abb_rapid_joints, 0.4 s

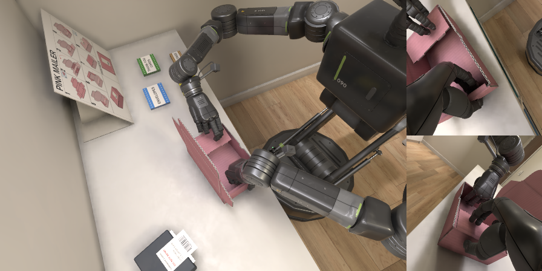R joints 76 55 -65 93 126 -63 -63, 505 -163 64, 3 36 -93, 6 93 36, 37, tips 15 22 124, 24 74 125, 7 76 125, -10 40 64, -21 40 58. L joints 102 22 -96 86 101 -69 -29, 506 33 18, 1 33 -94, 0 94 33, 5, tips 16 -35 124, 23 -55 123, 5 -55 122, -10 -43 56, -22 -42 51. Torso joints 182. Base. Camera 731 202 781, -23 -45 -86, -85 52 -5
T_ROB_R: MoveAbsJ [76.1,55.1,-64.7,92.6,125.9,-62.5,-62.7], vmax, fine, tool0;
T_ROB_R: g_MoveTo 37.2;
T_ROB_R: Set_thumb [15.0,22.4,123.9];
T_ROB_R: Set_index [23.5,73.6,125.2];
T_ROB_R: Set_middle [6.5,75.6,124.8];
T_ROB_R: Set_ring [-10.2,40.4,63.8];
T_ROB_R: Set_little [-21.4,39.6,57.8];
T_ROB_L: MoveAbsJ [101.6,22.4,-96.2,86.2,100.6,-68.9,-28.7], vmax, fine, tool0;
T_ROB_L: g_MoveTo 4.9;
T_ROB_L: Set_thumb [15.7,-35.1,124.1];
T_ROB_L: Set_index [22.9,-54.8,123.5];
T_ROB_L: Set_middle [5.0,-55.1,122.2];
T_ROB_L: Set_ring [-10.4,-43.0,55.8];
T_ROB_L: Set_little [-21.9,-41.5,51.4];
Set_torso [182.4];
Set_base [0.0,0.0,0.0];

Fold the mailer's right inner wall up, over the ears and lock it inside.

T_ROB_R: MoveAbsJ [85.4,51.7,-73.0,94.2,113.4,-66.8,-50.8], vmax, fine, tool0;
T_ROB_R: g_MoveTo 27.4;
T_ROB_R: Set_thumb [15.8,29.3,122.9];
T_ROB_R: Set_index [23.2,71.5,125.3];
T_ROB_R: Set_middle [6.5,71.8,124.7];
T_ROB_R: Set_ring [-10.1,41.4,61.5];
T_ROB_R: Set_little [-21.2,39.5,56.5];
T_ROB_L: MoveAbsJ [101.7,21.8,-96.6,85.9,100.4,-69.3,-28.4], vmax, fine, tool0;
T_ROB_L: g_MoveTo 0.0;
T_ROB_L: Set_thumb [18.0,-64.1,112.0];
T_ROB_L: Set_index [21.4,-45.4,119.7];
T_ROB_L: Set_middle [5.0,-47.1,118.7];
T_ROB_L: Set_ring [-10.6,-42.8,56.1];
T_ROB_L: Set_little [-21.1,-41.0,51.8];
Set_torso [181.5];
Set_base [-0.1,0.0,0.0];
